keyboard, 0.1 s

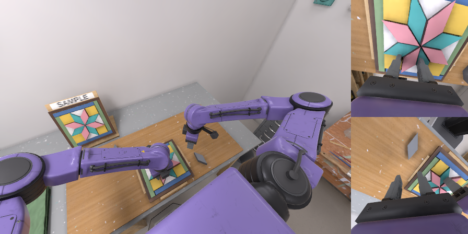R 78 582 319, 0 100 0, -28 0 -96, 42. L -61 661 192, 0 100 0, 88 0 48, 43. Base. Camera 719, 0 77 64, 100 0 0

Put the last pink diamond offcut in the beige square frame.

L> a2 r8 w5 z5
